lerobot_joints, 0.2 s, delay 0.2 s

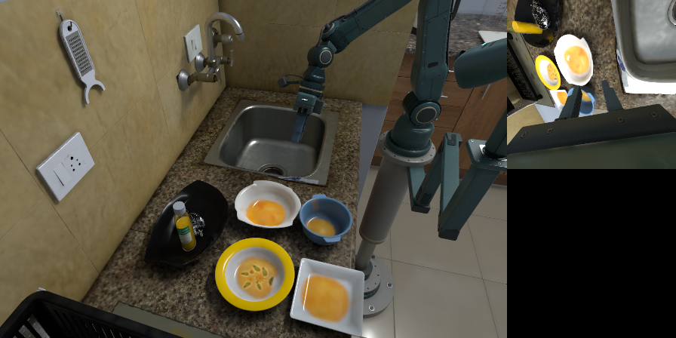R joints -13 8 125 -29 28 36, 338 203 1039, 14 47 -87, -5 -87 -48, 37. Camera 254 928 1589, 21 -70 -68, -96 -26 -2
{"j1.pos": -12.7, "j2.pos": 8.2, "j3.pos": 125.4, "j4.pos": -29.0, "j5.pos": 27.7, "j6.pos": 35.8, "grip.pos": 34}

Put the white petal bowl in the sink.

{"j1.pos": -10.2, "j2.pos": 21.4, "j3.pos": 129.3, "j4.pos": -34.6, "j5.pos": 9.7, "j6.pos": 35.4, "grip.pos": 34}
